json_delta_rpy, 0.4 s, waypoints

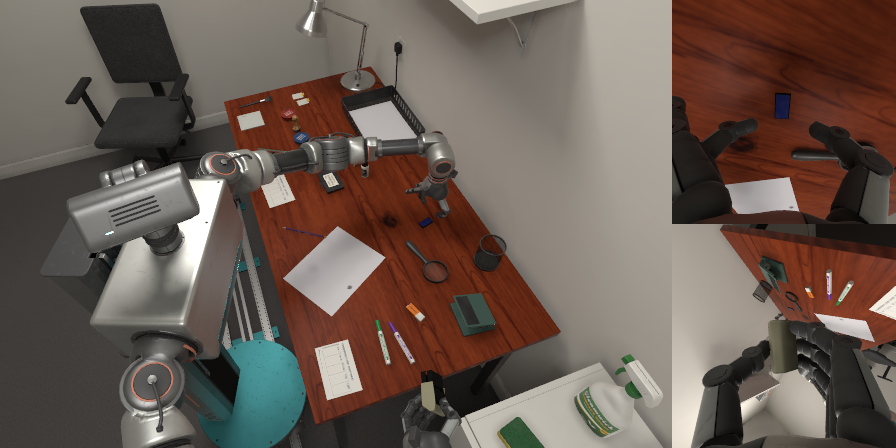R 590 -225 257, 25 85 -46, -82 -6 -56, 25, tips 0 -22 144, 23 16 146, 0 20 146, -23 20 146. L 672 470 77, 0 0 -100, 59 -81 0, 56, tips 0 37 134, 23 -102 129, 0 -36 136, -23 -103 129. Base. Camera 444 -467 1203, -7 61 -79, 100 4 -5

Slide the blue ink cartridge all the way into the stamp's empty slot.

{"right": {"position": {"x": 0.0, "y": 0.1, "z": 0.2}, "grip": 0.08, "thumb": {"thumb_x": 0.0, "thumb_y": 27.9, "thumb_z": -13.3}, "index": {"index_x": 0.0, "index_y": -14.3, "index_z": -5.6}, "middle": {"middle_x": 0.0, "middle_y": -16.0, "middle_z": -5.7}, "ring": {"ring_x": 0.0, "ring_y": -17.0, "ring_z": -6.0}}, "left": {"position": {"x": -1.1, "y": 3.6, "z": -13.1}, "rotation": {"roll": -0.2, "pitch": -0.2, "yaw": 0.4}, "thumb": {"thumb_x": 0.0, "thumb_y": 0.1, "thumb_z": -0.1}, "index": {"index_x": 0.0, "index_y": 0.4, "index_z": 0.6}, "middle": {"middle_x": 0.0, "middle_y": 0.4, "middle_z": -0.6}, "ring": {"ring_x": 0.0, "ring_y": -0.4, "ring_z": -0.2}}}
